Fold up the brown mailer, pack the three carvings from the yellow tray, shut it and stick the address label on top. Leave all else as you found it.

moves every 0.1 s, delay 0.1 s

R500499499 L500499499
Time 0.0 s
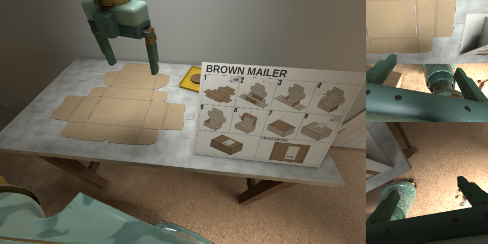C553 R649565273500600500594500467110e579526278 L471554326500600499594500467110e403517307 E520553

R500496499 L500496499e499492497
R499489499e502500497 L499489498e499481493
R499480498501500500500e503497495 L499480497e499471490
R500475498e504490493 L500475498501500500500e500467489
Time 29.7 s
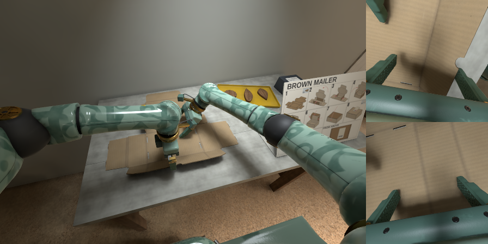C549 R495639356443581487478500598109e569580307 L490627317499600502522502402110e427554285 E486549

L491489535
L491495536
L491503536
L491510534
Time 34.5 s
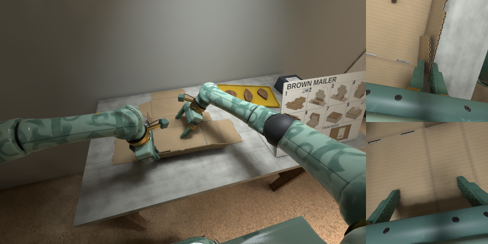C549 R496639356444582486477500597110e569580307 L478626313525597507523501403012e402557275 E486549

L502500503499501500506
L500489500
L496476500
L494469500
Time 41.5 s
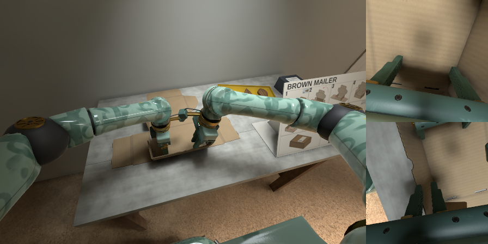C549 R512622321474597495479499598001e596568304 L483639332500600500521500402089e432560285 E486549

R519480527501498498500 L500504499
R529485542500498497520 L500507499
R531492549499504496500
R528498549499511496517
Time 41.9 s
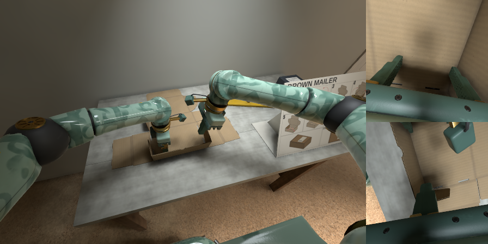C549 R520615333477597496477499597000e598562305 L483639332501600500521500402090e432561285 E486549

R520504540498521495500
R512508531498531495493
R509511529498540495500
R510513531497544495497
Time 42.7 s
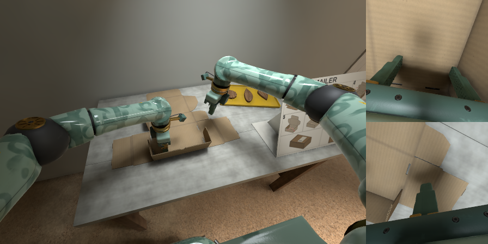C549 R533622364492600501569505573000e587559311 L483639332500600500521500402090e432560285 E486549

R509521526498534496500
R509529522499524497500
R508533515500513498500
R505532508
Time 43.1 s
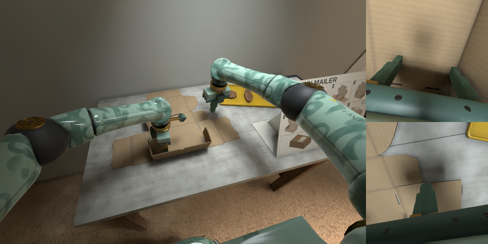C549 R537631376499600499596501529000e573561314 L483639332500600500521500402090e432560285 E486549

R502522504
R500512501
R499508501
R500507500
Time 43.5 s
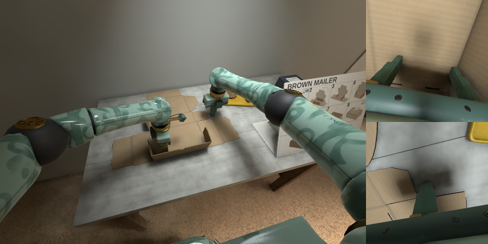C549 R539640378500600500597500526000e566566314 L483639332500600500521500402090e432560285 E486549

R500505500
hold
hold
R495504500 L501509499
R490504499500499500500 L501510499
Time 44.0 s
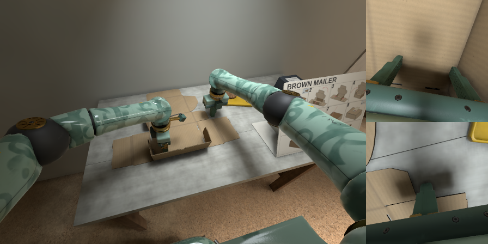C549 R539641378500600500597500526000e565566314 L483639332500600500521500402090e433561285 E486549

R486504498
R486504498
hold
R494503499
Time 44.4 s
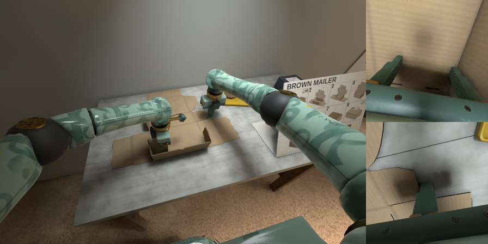C549 R536641378501600500596499527000e563566314 L483639332500600500521500402090e433561285 E486549

R495500499
R496495499
R494488499
R493485499
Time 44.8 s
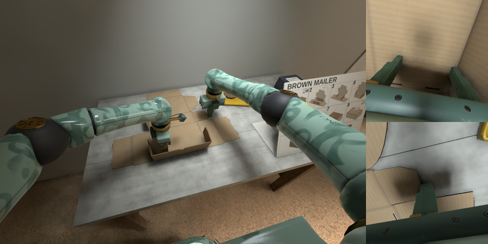C549 R535640377501600500596499527000e564566314 L483639332500600500521500402090e432561285 E486549

R491485498
R489485497
R485485496500500503500
R481485496501500506500
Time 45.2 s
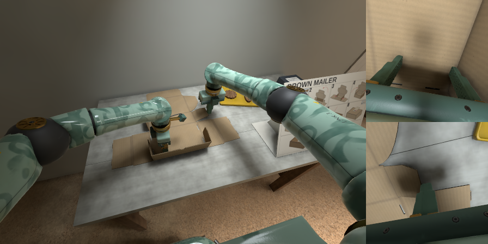C549 R533633377501600501596499527000e567563315 L483639332500600500521500402090e432561285 E486549

R475486494503499514500e522498498
R469490492504498521500e529502495
R468499492505498523500 L501510499
R469503493506497524500
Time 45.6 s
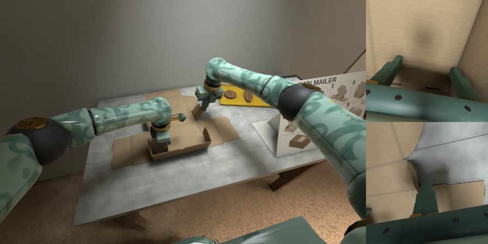C549 R524627374484599505595515528000e575562314 L483639332500600500521500402090e433561285 E486549

R471510493505497520500
R472515493504498514500
R472518493502499507500
R473518493
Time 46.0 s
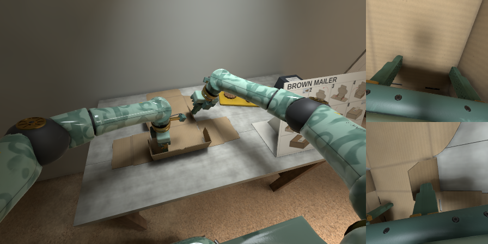C549 R511630371457590511586538533000e580570310 L483639332500600500521500402090e432561285 E486549

R477519494
R483520496
R490513498
R495507501
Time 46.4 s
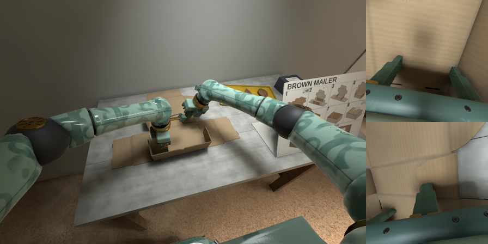C549 R502638368455589511586539534000e574574310 L483639332500600500521500402090e432561285 E486549

R496502511503501498500
R496497524506502495500
R498492535509503492500
R501487537510504491500
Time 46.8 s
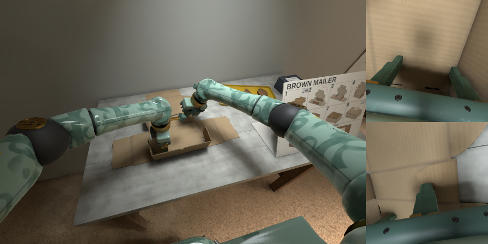C549 R501637373459590515587534534000e570573311 L483639332500600500521500402089e433561285 E486549

R509485536510505489500
R515487532509505487500
R521491524507506487500
R525495515505506488500
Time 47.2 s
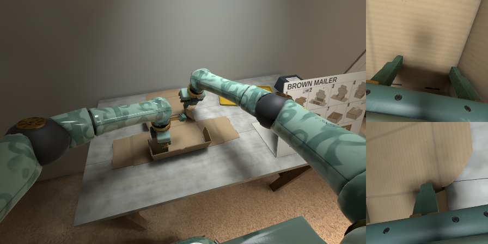C549 R504632387475592530593515532000e560567314 L483639332500600500521500402089e433561285 E486549

R518498507503503492500
R506499503
hold
hold
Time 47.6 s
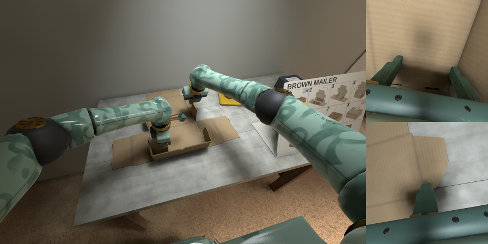C549 R511630391487593535596503528000e559565314 L483639332500600500521500402089e433561285 E486549

hold
hold
hold
R500502501
hold
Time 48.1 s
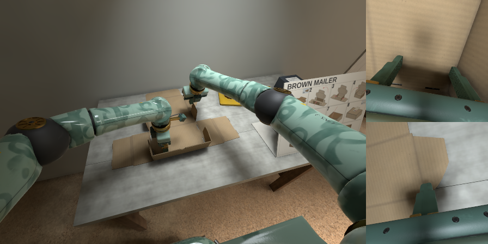C549 R511630391487593535596503528000e559565314 L483639332500600500521500402089e433561285 E486549

hold
hold
R502498490
R504494480e532497500
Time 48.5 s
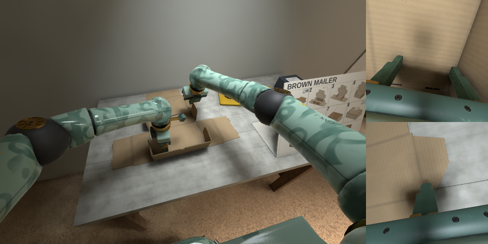C549 R511630391487593535596503528000e559565314 L483639332500600500521500402089e433561285 E486549

R506487479500499500500
R505482482
R505484479499500500500
R506486477
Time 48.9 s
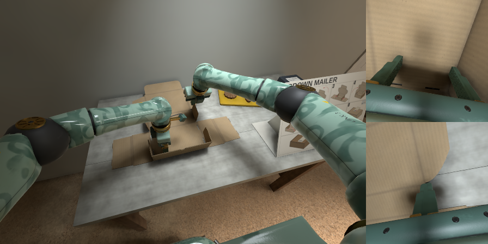C549 R513624382487592536596503529000e572562314 L483639332501600500520500402089e432560285 E486549

R508491474
R508496473
R508501472
R509505472
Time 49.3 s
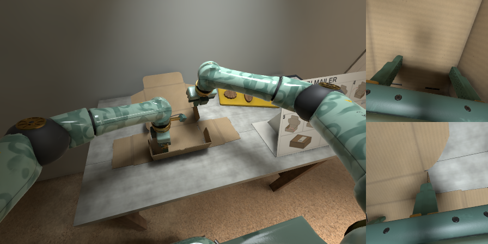C549 R516617372486592537596503529000e583560313 L483639332501600500520500402090e433561285 E486549

R509510472
R508514473
R508518475
R507520479 L499507500500499500486
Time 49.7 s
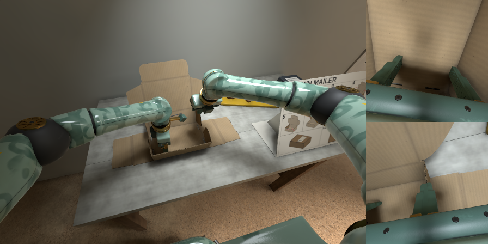C549 R519619360486592537596503529000e591560310 L483639332501600500520500402090e433561285 E486549

R504516488 L498494499503497501500
L498478498506493502486
L498466500508486500500
L498467499508479498500
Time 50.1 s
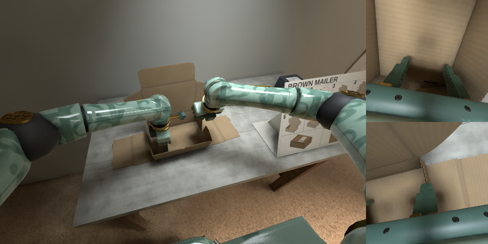C549 R520622355487593535596503529000e594562307 L482632331499600506527506404065e429557284 E486549

L499475500508472496500
L500483502509465494495
L499486503510459492500e492481499
L499485503511455490500
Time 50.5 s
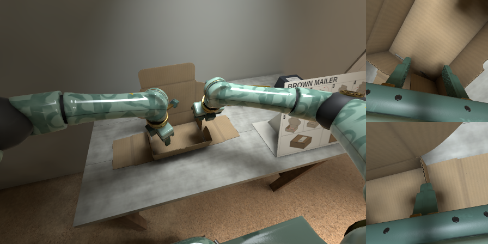C549 R520622355486593535596503529000e594562307 L482623331500598519568514428060e423548285 E486549

L499484502511453490500
L498485502511453490496
R501502500 L498486502510457491500
L496488500508462492500
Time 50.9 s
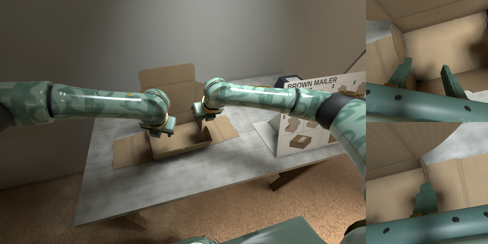C549 R520623355486593535596503529000e594562307 L481616332495594534599508491056e421540285 E486549

L483492494506472494500
L471500487504484497500
L473518484502492499500
L484535484
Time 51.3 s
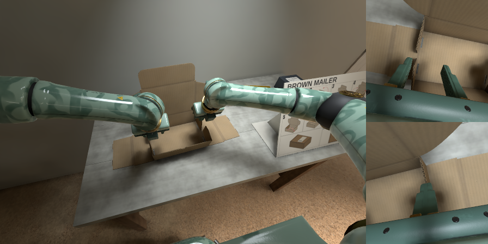C549 R520623355486593535596503529000e594562307 L472615329489591539596500527056e418535283 E486549

L495542489
L499540495e504525501
L499533501e506521501
L497524507500500500494e505517500
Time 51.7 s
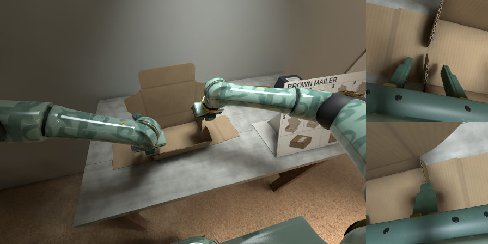C549 R520623355487593535596503529000e594562307 L470632325488591539596500528056e416545283 E486549

L496514514
L495507518500501500479
L494503519
L494502518500500500500
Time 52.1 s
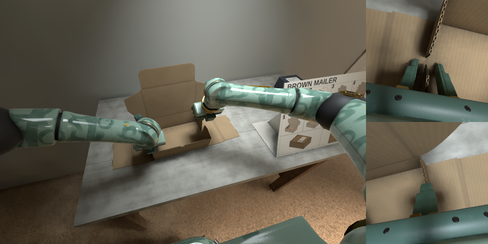C549 R520623355487593535596503529000e594562307 L468638332489592539596500528033e418550283 E486549

L496500511
L499499503501500500467
hold
L500500500500500500500
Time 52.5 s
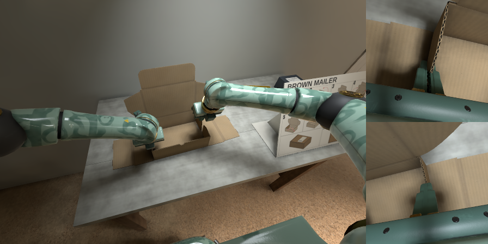C549 R520623355487593535596503529000e594562307 L467638336489591539596500528003e418551283 E486549

hold
R501501500
R507497500
R514492499
R520490498498500499500
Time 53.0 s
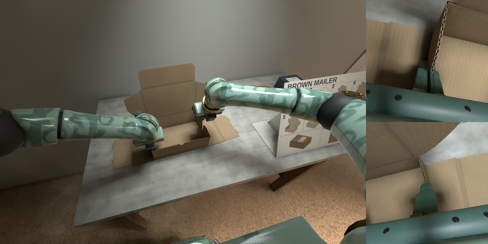C549 R522623355487593535596503529000e595562307 L467638336489591539596500528002e418551283 E486549

R525494496495500498500 L499499499
R525503494491500497500 L492499496
R524511493487500495500 L485499492
R524516492485500494500 L482499490
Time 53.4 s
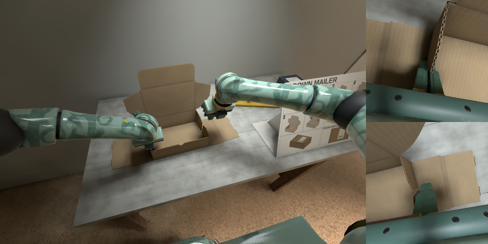C549 R531621353489595528596503528000e601559304 L465638335489591539596500528002e416551282 E486549

R523517492485500494500 L482500490
R522518493487501495500 L483500490
R519519494490501496500 L483500490
R514520497494500497500 L483500490e486495494
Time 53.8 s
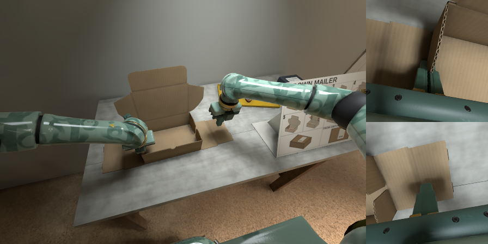C549 R542628350497600507596501528000e601559304 L458638331489591539596500528002e409550279 E486549

R508520500e498505500 L482499491e486494493
R504519501 L482499491e485496492
R501515500 L484500491e487498492
R500512499 L490503494
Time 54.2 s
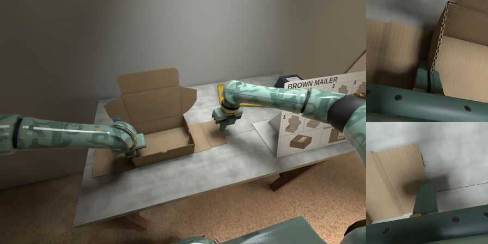C549 R546637350500600502596500528000e600561304 L450637327489591539596500528002e402548275 E486549

R500508500 L496504497
R500507500 L499506499
R500506500 L500508499
hold
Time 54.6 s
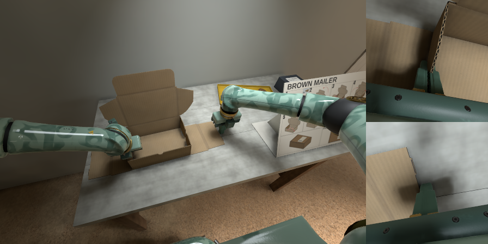C549 R546641350500600502596500528000e598564304 L447638326489591539596499528002e400548274 E486549

hold
R498503502 L500510499
R496502504 L499511499
R494502504
